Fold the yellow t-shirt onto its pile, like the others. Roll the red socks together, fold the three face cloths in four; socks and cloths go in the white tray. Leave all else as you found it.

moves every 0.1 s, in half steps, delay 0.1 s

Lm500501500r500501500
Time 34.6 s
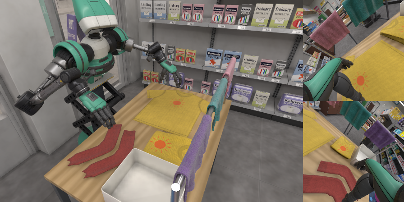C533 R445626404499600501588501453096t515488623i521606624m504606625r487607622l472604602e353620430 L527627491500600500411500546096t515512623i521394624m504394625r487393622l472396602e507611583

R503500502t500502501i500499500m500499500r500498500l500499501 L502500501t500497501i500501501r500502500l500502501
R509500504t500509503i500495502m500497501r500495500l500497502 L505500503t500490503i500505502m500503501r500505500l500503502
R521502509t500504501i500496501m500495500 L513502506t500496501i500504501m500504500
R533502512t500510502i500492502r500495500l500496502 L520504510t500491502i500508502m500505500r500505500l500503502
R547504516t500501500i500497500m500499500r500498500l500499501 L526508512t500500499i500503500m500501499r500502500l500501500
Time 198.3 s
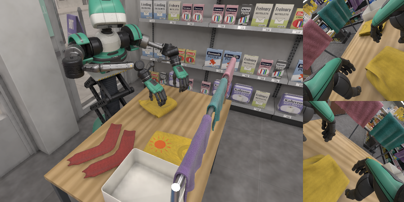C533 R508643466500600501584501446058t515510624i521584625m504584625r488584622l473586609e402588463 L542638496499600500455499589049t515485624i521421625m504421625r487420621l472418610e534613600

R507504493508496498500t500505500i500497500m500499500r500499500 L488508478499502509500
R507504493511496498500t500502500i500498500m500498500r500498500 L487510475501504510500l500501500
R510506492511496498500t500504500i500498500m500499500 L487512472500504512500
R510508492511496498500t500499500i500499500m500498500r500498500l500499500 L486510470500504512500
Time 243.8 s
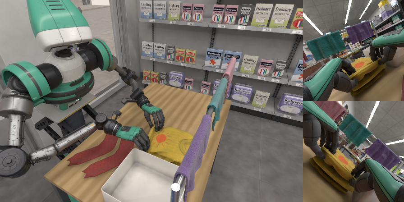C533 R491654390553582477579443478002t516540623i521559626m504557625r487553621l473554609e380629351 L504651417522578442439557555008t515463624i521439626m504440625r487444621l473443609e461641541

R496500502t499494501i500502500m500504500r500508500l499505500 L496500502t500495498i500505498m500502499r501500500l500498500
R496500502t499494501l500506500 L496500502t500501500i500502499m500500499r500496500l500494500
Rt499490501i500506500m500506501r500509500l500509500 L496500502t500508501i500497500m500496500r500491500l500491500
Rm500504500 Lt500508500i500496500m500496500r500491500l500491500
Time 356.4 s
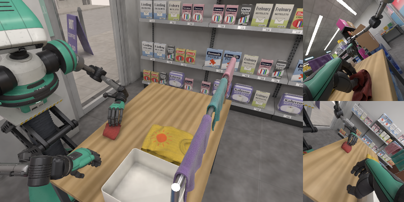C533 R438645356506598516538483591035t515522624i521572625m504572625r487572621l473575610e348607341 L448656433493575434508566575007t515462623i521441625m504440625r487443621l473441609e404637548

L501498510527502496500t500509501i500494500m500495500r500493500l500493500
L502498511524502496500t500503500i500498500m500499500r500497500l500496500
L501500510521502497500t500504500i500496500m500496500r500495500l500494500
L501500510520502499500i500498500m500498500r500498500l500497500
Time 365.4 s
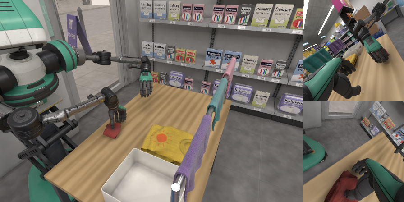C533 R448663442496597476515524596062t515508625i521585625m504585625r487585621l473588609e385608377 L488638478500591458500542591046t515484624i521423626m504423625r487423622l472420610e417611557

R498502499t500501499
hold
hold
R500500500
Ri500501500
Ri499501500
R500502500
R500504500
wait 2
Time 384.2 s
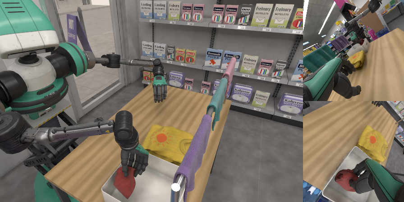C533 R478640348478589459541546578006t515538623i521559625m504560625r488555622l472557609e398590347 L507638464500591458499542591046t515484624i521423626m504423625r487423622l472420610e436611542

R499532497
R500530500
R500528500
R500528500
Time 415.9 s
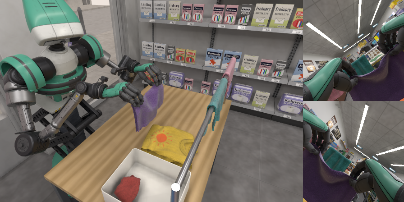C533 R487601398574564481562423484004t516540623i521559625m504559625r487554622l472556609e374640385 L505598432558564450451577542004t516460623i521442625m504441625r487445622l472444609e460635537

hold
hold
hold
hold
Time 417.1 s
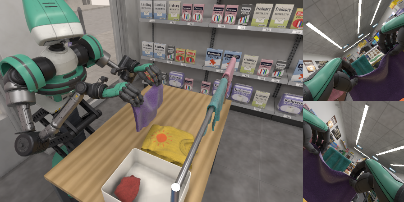C533 R487601398574564481562423484004t516540623i521559625m504559625r487554622l472556609e374640385 L505598432558564450451577542004t516460623i521442625m504441625r487445622l472444609e460635537

R496502502 L497502501
R495508504 L495508504
R490516508501500503500 L490516508502500501500
R488522511 L488520511502502504500
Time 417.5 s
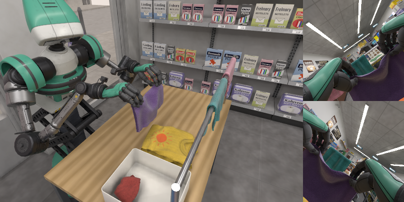C533 R486601398574564480562423484004t516540623i521559625m504559625r487554622l472556609e373641385 L504599432558564450451577542004t516460623i521442625m504441625r487445622l472444609e459636537

R484526514501498506500 L484526514502502504500
R483532515 L481530514502502504500
R480534516501500506500 L481534514503502502500
R480538516501500506500 L483536515504502505500
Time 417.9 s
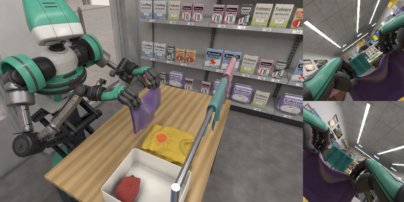C533 R484607401572566481564425484004t516540623i521559625m504559625r487554622l472556609e369643386 L502604435556566450450575544004t516460623i521442625m504441625r487445622l472444609e457638541

R484536514501500506500 L483538515
R487538513501498506500 L485538512504500505500
R489536510501498506500 L489538510
R490538508 L492538509505502503500
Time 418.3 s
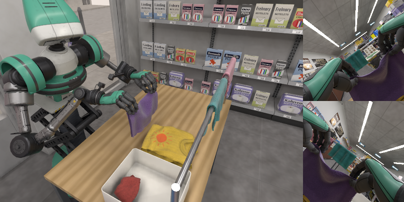C533 R480614404570569482567428483004t516540623i521558625m504559625r487554622l472556609e364646388 L498612438554569452449572546004t516460623i521442625m504441625r487445622l472444609e453640546

R493542507502500504500 L492540509
R493544507501500506500 L493542507502502504500e487502525
R494546506501498506500 L493546507502500504500
R494546506501498506500 L493546507504500505500
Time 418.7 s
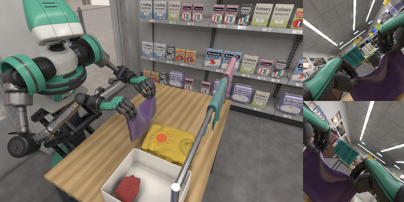C533 R478623405568571483569430483004t516540623i521558625m504559625r487554622l472556609e360648390 L497620440552571453447570548004t516460623i521442625m504441625r487445622l472444609e450641551

R494546506501500506500e479504503 L493546507504502505500
R494542506501500506500 L494544506504502505500
R492540505501500506500 L493540507
R490536505501498506500 L491536506503500502500
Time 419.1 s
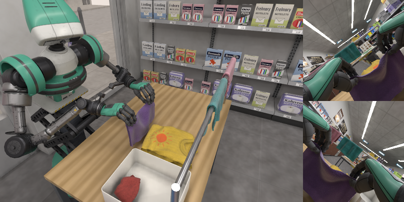C533 R477632407565574484572433483004t516540623i521558625m504559625r487554622l472556609e355649391 L495630441549574454446567550004t516460623i521442625m504441625r487445622l472444609e446642555

R488532507501498506500 L488530507505500503500
R487526506501498506500 L487526509504500505500
R486524507501500506500 L485524509504502505500
R485522509501500506500 L485522509504502505500
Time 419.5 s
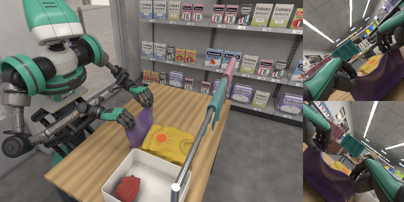C533 R475639408563577486575436483004t516540623i521558625m504559625r487554622l472556609e352649391 L493636442547576456444565552004t516460623i521442625m504441625r487445622l472444609e443643557

R482520510501500506500 L483520508504502505500
R480520509501500506500 L482518510504500505500
R480518509501498506500 L479516510
R482518510501498506500 L479518510505500503500
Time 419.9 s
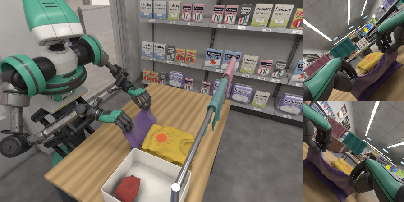C533 R471644410560579486577439483004t516540623i521558625m504559625r487554622l472556609e348650392 L490641444544579457443562554004t516461623i521442625m504441625r487445622l472444609e441643559

R482516510501500506500 L481518511504502505500
R481518511501500506500 L482516510504502505500
R481518511501498506500 L482516510504500505500
R480518509501498506500 L482518510504500505500
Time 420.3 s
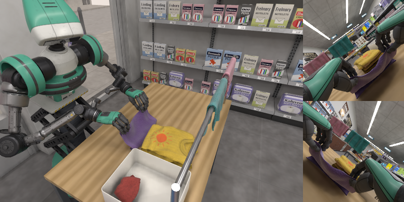C533 R467647412557581487579442483004t516540623i521558625m504559625r487554622l472556609e345650393 L486645447542581459441558556004t516461623i521442625m504441625r487445622l472444609e439643562

R480518509502500508500 L481520511506502506500e499492513
R482520510502500508500 L481520511506502506500e501492513
R481522511502498511500 L481520511507502507500e500494512
R479522510502498511500 L479522510507502507500t500492497l500501500e496496509
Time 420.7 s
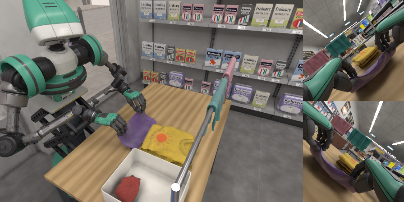C533 R463651414553584489582446483004t516540623i521558625m504559625r487554622l472556609e342650393 L482649449539584462440554559004t516461623i521442625m504441625r487445622l472444609e438642564

R479520510502498511500 L479522510507502507500
R479524510502498511500 L478524512509502508500
R479522510502498511500 L479522510509502508500
R479522510501498510500 L479520510507502507500
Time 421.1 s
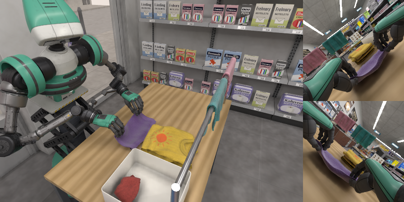C533 R459656416547588491586452483004t516540623i521558625m504559625r487554622l472556609e339649392 L478654451534588466438548562004t516461623i521443625m504442624r487445622l472444609e438642566

R482520510501498510500 L482520510507502507500
R484518511501498510500 L482518510507502507500
R486514507502498508500 L486516507506502506500
R487512506502500508500 L488514507506500506500
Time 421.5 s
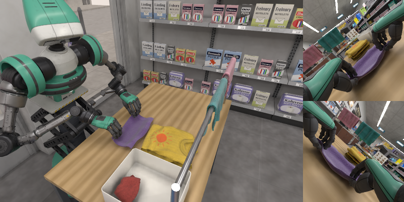C533 R455660418541591492590459484004t516540623i521558625m504559625r487554622l472556609e337648392 L474658453529591470437541565004t516461623i521443625m504442624r487445622l472444609e437641568

R491508503501500506500 L491510503
R495506504 L493504503
L496502502502502501500
hold
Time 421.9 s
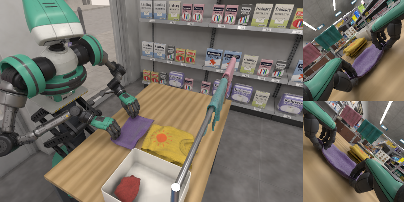C533 R453663419537593493591462484004t516540623i521558625m504559625r487554622l472556609e337648392 L471660454526592473435538566004t516461623i521443625m504442624r487446622l472444609e436641568

hold
hold
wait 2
R501500498
hold
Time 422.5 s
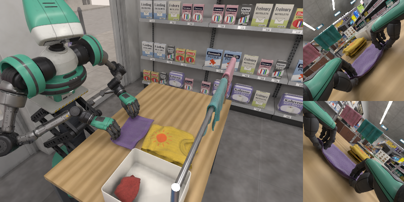C533 R453663419537593493591462484004t516540623i521558625m504559625r487554622l472556609e336648392 L471660455526593473436537567004t516461623i521443625m504442624r487446622l472444609e437641568

hold
hold
R499498502502500504500 L498498499501500503500
R497500501502500508500 L498498499504500505500
R497498501501500513500t500504499i500497499m500499499r500502500l500502500e520496487 L499498502509500508500t500496498i500503499m500501500r500499500l500498500
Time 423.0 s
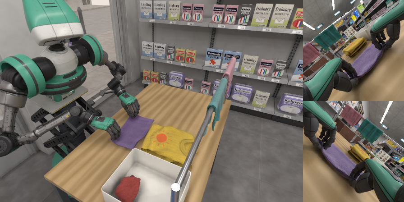C533 R453663419536593494592464484004t516540623i521558625m504559625r487554622l472556609e337648392 L471660455525593473435536567004t516461623i521443625m504442624r487446622l472444609e437641568

R497500501502500518500t500497501i500501500m500501500r500506500l500505500 L498500503513500513500t500502500i500499500m500498500r500495500l500494500
R496498500503500521500t499491501i500506500m500505500r500507499l500508500 L496500502515500514500t499509501i500493501m500494501r500492500l500492500
R494500501505500522500t499493501i500504500m500502500r500506500 L496500502516500515500t499507501i500495501m500496501l500493500
R494498501503500521500t500489501i500508501m499507500r500509500l500508500 L496500502516500515500t499511501i500491501m500493501r500491500l500492500
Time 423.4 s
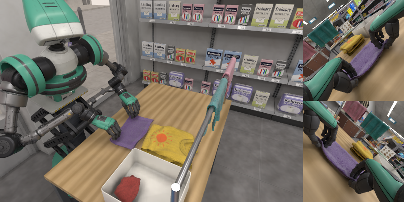C533 R451663419524597496595476483012t515534624i521561625m504562625r487560621l472562609e342648390 L470660455517597482433525570012t515466624i521439625m504438625r487440622l472438609e440641565

R497498501504500519500t500496500i500502500m500502500r500504500l500504500 L498498503515500514500t500503500i500498500m500498500r500497500l500496500
R497500501502500516500t500493500i500507500m500507500r500508500l500508500 L498498503511500512500t500507500i500494500m500494500r500493500l500493500
R497498501502500511500t500495500m500506500r500506500l500506500 L498498503507500507500t500505500i500495500m500495500r500494500l500494500
R497490501501498506500t500495500m500505500 L501494503505500503500
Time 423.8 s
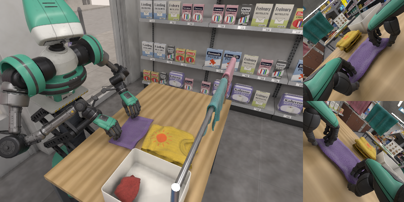C533 R450663419512599498598488483025t515526624i521567625m504567625r487568622l472570609e348648390 L470660456508599491431512571025t515473624i521433626m504433625r487433622l472431609e443642560

R500482500 L501484503
R501472498500496500500l500501500 L503474502
R503466499500494500500 L503468502
R501466498500492500500 L506464502
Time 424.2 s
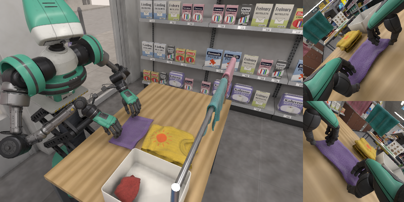C533 R450659419510599499598489485032t515523624i521570625m504571625r487571622l472573609e351648389 L470657457507599493431510572032t515477624i521429626m504430626r487429622l472427609e445641559

R503470499500490500500 L507466504
R504478500500488500500 L509472508498502499500
R508482503500488500500 L515476514t500501500m500499500l500499500
R510486507499486502500 L523480524497506498500e508472536
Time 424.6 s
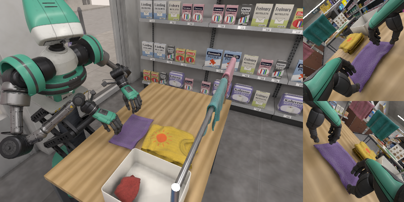C533 R451654419510599499599490492032t515523624i521570625m504571625r487571622l472573609e354646387 L472651458508599492432511572032t515477624i521429626m504430626r487429622l472427609e447640558

R514488511499484502500 L530480534497510498500e502462552
R518490516501480503500 L538482544495514497500e494454568
R523488520501478503500i500501500 L542482549494516494500i500499500
R524490522500476504500 L548484555493518493500
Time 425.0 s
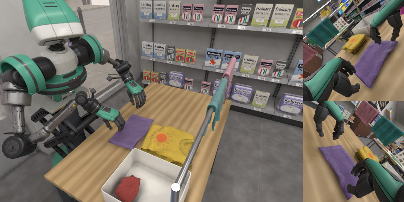C533 R454651422509600500600491504032t515523624i521570625m504571625r487571622l472573609e358645386 L478647465509599488437515577033t514477624i521429626m504429626r487429622l472426609e448633567

R526490526500476504500 L551482557490518493500
R527492529501474503500 L553484558490520493500
R528490530501474503500 L553488558492520495500r500499500
R530492531498474503500 L554488556491520496500e479418551
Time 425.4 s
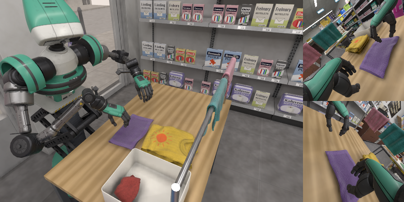C533 R459650427506600502597494522033t515523624i521571625m504571625r487571622l472573609e367644386 L489643476512597481449523583034t514477624i521428626m504429626r487429622l472426609e444618583

R532492532498474503500 L552488552491520496500e478450534
R532494532500472504500 L550490549491518496500e479486518
R530494531500472504500 L546490544491518496500e481512507
R530496531498474503500 L543492540492518497500
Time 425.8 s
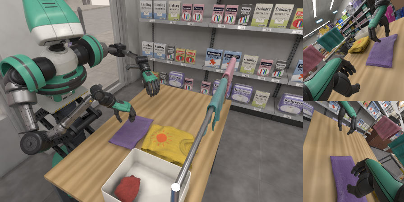C533 R466648434502600501592497540033t515523624i521571625m504571625r487571622l472573609e377642388 L499641486511596473461529587034t514477624i521428626m504429626r487428622l472426609e440607591

R528496530499476502500m500501500r500501500 L543492537492518497500
R527498529499476502500 L545494536492518497500
R523498527499476502500 L545494536492518497500
R523500527499478502500 L545494534492518497500
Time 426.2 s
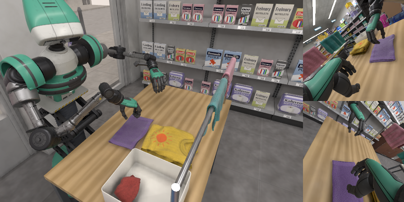C533 R471648440500600500583500556033t515523624i521571625m504572625r487572622l472573609e385639391 L508639494509594466473535590034t514477624i521428626m504429626r487428622l472426609e439612589

R523504527499478502500 L544496531492518497500
R523508527499478502500 L539496528492518497500
R525512528499478502500 L533496523494516498500
R525516531497476501500 L524498515496510500500
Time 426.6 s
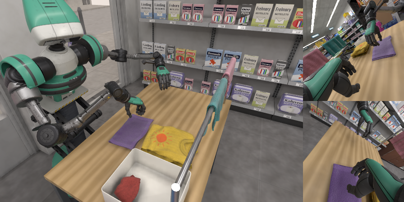C533 R476649445499600499573501568033t515523624i521571625m504572625r487572622l472573609e392637394 L517638499506591460485541590034t514477624i521428626m504429626r487428622l472426609e442617585

R524518532497476501500e531480511 L515498510498506499500
R524520530497476501500e531474503 L508498505498504499500
R523520527499478502500e530476510
R521522526499480502500
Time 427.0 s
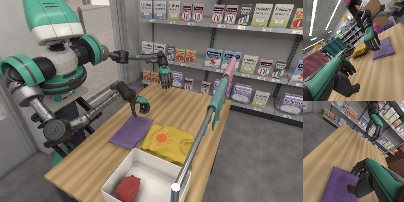C533 R481653451498600497560504580033t515523624i521571625m504572625r487572622l472573609e399633396 L520638501505590458489543590034t514477624i521428626m504429626r487428622l472426609e445619582

R520520525499482502500
R516518522500484500500
R512514518500488500500
R509512513498492499500
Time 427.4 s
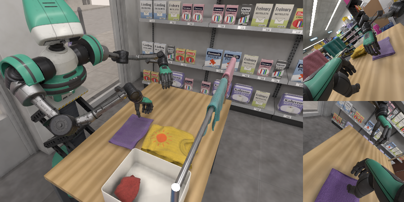C533 R485657456497600496550505586033t515523624i521571625m504572625r487572622l472573609e404630401 L520638501505590458489543590034t514477624i521428626m504429626r487428622l472426609e445619582

R505506508498494499500
R502502504
hold
hold
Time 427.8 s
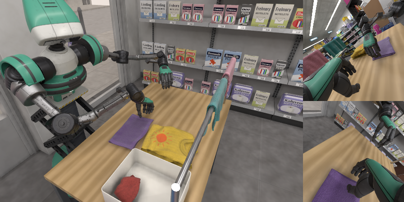C533 R486659458498600495547505588033t515523624i521571625m504572625r487572622l472573609e405630403 L520638501505590458489543590034t514477624i521428626m504429626r487428622l472426609e445619582

hold
R498504499t500499500l500501500
R497508501500502500500i500501500
R494514501500504500500
R493518503500506500500
R492522505500508500500
